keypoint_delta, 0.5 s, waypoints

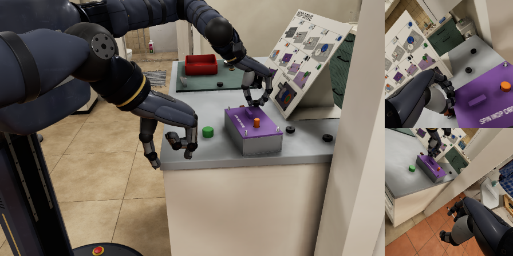R -46 280 450, 0 100 0, 90 0 43, 27, tips 15 17 124, 15 75 125, 6 43 74, -10 41 66, -21 39 59. L 167 333 818, 0 100 -1, -98 0 -20, 14, tips 15 -32 124, 24 -61 125, 6 -61 126, -10 -41 57, -21 -41 51. Base. Camera 1286, -2 45 89, 100 4 0

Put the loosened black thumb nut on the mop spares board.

R500500500504500501496500498t500500500i500500500m500500500l500499499 L502500498526501488468501514t503482494i499508497m500510496r500499499l500500499 B500500500
